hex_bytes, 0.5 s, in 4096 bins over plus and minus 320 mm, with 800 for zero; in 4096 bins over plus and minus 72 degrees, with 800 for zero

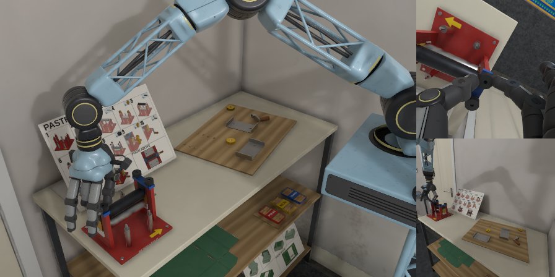R -282 689 800, 3 100 -4, -32 -3 -95, 20, tips 0 -23 175, 30 94 177, 0 20 177, -30 94 176. Camera 1707, 0 52 85, 100 1 0

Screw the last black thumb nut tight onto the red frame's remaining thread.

8027FC8087B97D4D8DF87800800800800800800800800800800800800
